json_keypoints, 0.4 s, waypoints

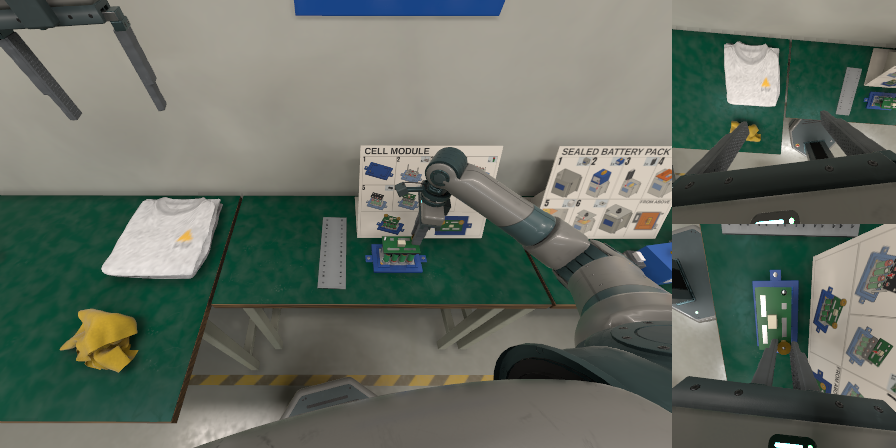R 504 -343 902, 0 0 -100, 93 -37 0, 22. L 637 258 1300, 0 0 -100, 0 -100 0, 128. Base. Camera 129 -17 1534, 59 -13 -79, -22 -98 0
{"right": {"points": [504.4, -343.4, 1022.1, 484.9, -335.5, 902.1, 524.1, -351.1, 902.1]}, "left": {"points": [636.9, 258.3, 1420.4, 636.8, 184.3, 1300.4, 636.6, 332.3, 1300.4]}, "base": [0.0, 0.0, 0.000]}

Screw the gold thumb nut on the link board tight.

{"right": {"points": [504.7, -343.3, 1022.1, 479.4, -333.2, 902.2, 529.8, -353.1, 902.1]}, "left": {"points": [637.0, 258.1, 1420.3, 636.8, 184.1, 1300.4, 636.7, 332.1, 1300.3]}, "base": [0.1, -0.1, 0.000]}
